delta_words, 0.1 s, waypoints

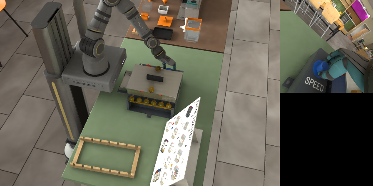R 125 1350 1292, 0 100 1, 91 0 -42, 24, tips 13 18 105, 18 56 105, 3 54 105. Base. Camera 1458, -2 77 64, 100 3 0

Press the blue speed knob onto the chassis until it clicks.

R down 5 tipnear 1 close 17t504538483i499477490m500486494 B500500500
